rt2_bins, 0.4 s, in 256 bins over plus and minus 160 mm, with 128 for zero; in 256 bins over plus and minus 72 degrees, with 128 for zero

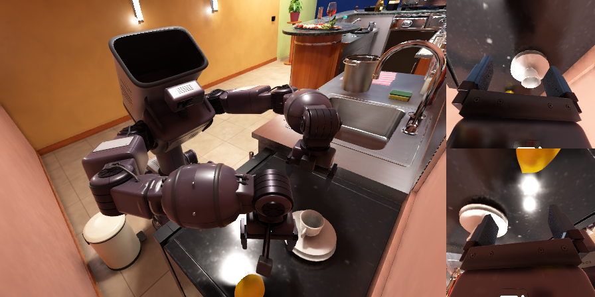R 871 -202 98, -5 3 -100, -76 -65 1, 94. L 860 9 142, -1 0 -100, 99 14 -1, 94. Camera 1024 -446 570, -61 54 -58, 71 70 -9

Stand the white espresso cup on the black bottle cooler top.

0 131 128 127 129 129 68 0 151 114 119 128 127 116 0
